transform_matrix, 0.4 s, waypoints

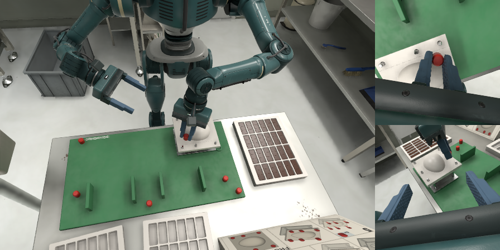R 410 -183 207, 36 84 -39, 92 -39 0, 90. L 516 -27 130, 23 -15 -96, -48 -88 2, 18. Base. Camera 887 -112 759, -54 12 -83, 13 99 6
right matrix: 0.150 0.919 0.365 0.410 0.361 -0.395 0.845 -0.183 0.920 0.005 -0.391 0.207; gripper: 0.090
left matrix: 0.845 -0.483 0.230 0.516 -0.461 -0.875 -0.147 -0.027 0.272 0.018 -0.962 0.130; gripper: 0.018
base: 0.000 0.000 0.000

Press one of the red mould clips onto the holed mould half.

right matrix: 0.150 0.919 0.365 0.410 0.362 -0.395 0.845 -0.183 0.920 0.005 -0.392 0.207
left matrix: 0.844 -0.483 0.231 0.527 -0.461 -0.875 -0.147 -0.034 0.273 0.018 -0.962 0.125; gripper: 0.000
